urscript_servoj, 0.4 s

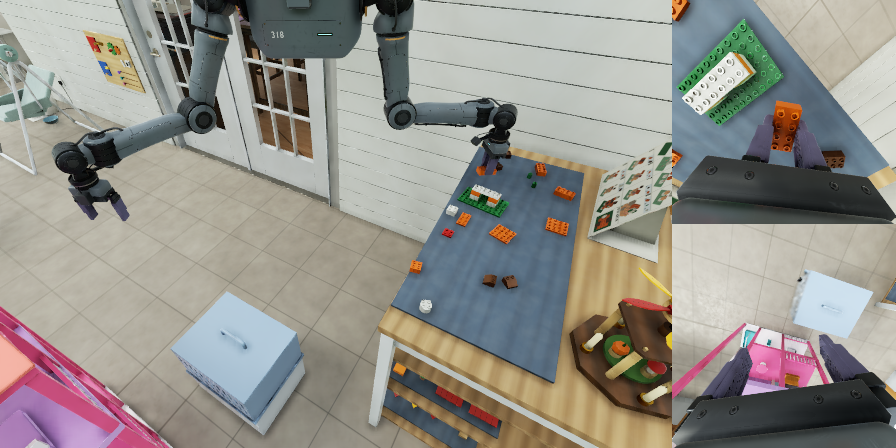R joints 16 15 41 74 2 -96 -45, 415 -602 1007, 0 0 -100, 0 100 0, 94. L joints 1 3 99 88 -31 -92 30, 28 650 948, 0 0 -100, -99 -14 0, 31. Torso joints 670. Base. Camera 1125 180 1698, -71 -7 -70, -8 100 -2
servoj([0.2801, 0.2577, 0.7132, 1.2944, 0.0381, -1.6725, -0.7885]) # right
rq_move(0) # right
servoj([0.0118, 0.0610, 1.7200, 1.5415, -0.5355, -1.6080, 0.5294]) # left
rq_move(172) # left
set_torso([0.670])
set_base([0.000, 0.000, 0.0000])

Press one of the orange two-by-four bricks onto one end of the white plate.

servoj([0.0238, -0.0196, 1.5830, 1.6501, -0.3536, -1.6351, 0.7987]) # left
rq_move(255) # left
set_base([0.000, 0.000, 0.0001])
